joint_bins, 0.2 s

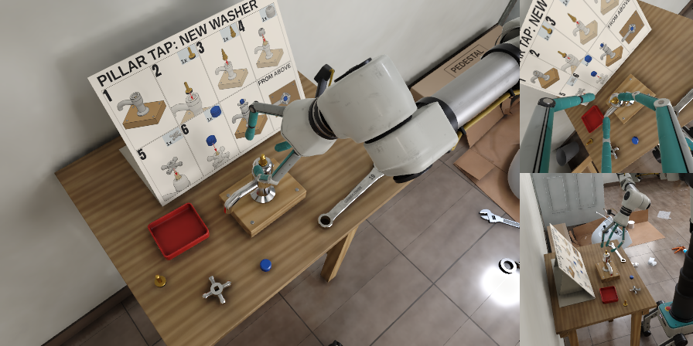R joints 72 48 -94 139 37 -82 -99, 517 -79 1034, 52 12 -85, -82 -20 -53, 53, tips 0 -33 199, 28 16 199, -29 17 200. Torso joints 469. Base. Camera 177 175 1633, 43 -31 -85, -59 -81 0

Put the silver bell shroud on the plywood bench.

118 129 123 122 114 137 128 77 128 128 128 128 128 128 128 128 128 128 128 128 128
